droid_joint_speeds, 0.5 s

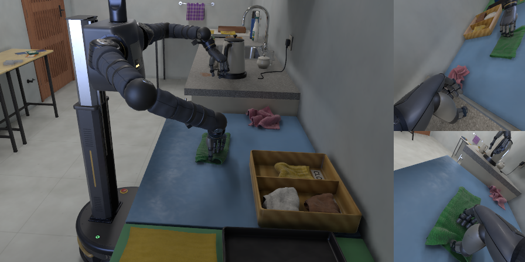R joints 78 53 -109 91 125 -45 -75, 472 -199 21, -4 2 -100, -1 100 2, 42, tips 15 18 124, 21 75 125, 4 76 126, -13 76 122, -28 78 110. L joints 58 84 -56 126 82 -57 11, 448 302 212, 0 0 -100, -86 51 0, 30, tips 15 -25 124, 21 -69 125, 4 -70 125, -13 -70 122, -28 -71 109. Torso joints 688. Base. Camera 558 -1333 670, -11 89 -43, 99 14 2

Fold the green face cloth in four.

[-0.02, 0.00, 0.01, -0.02, 0.01, 0.01, -0.02, 0.59, 0.001, 0.012, -0.002, 0.000, -0.004, -0.001, 0.002, -0.004, -0.002, 0.000, -0.011, 0.000, 0.000, -0.008, 0.000, 0.00, 0.00, 0.00, 0.00, 0.00, 0.00, 0.00, 0.69, 0.000, 0.000, 0.000, 0.000, 0.000, 0.000, 0.000, 0.000, 0.000, 0.000, 0.000, 0.000, 0.000, 0.000, 0.000, 0.000, 0.000, 0.000, 0.000]
